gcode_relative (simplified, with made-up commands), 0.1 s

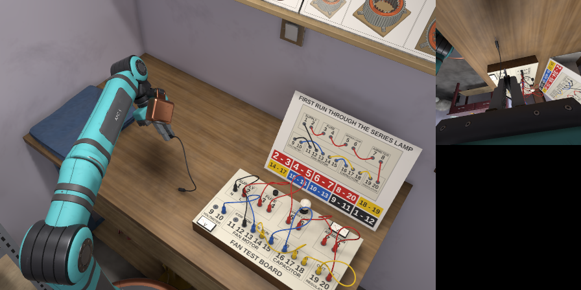R 488 -126 228, -28 -47 -84, 86 -51 0, 10. Camera -350 -359 1153, 66 6 -75, 9 -100 -1

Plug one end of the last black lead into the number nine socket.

G91 G1 X-13.5 Y-15.5 Z-12.7 A-2.5 B1.4 C0.5 S0.0
